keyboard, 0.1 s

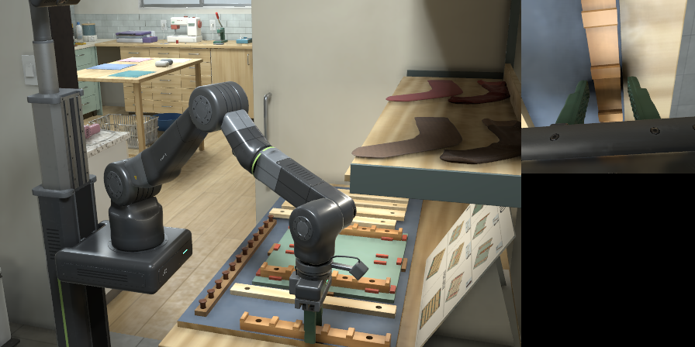R 91 652 1039, 0 100 0, -31 0 -95, 44. Base. Camera 685, -1 30 95, 100 2 0

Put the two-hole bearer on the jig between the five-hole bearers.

> x40
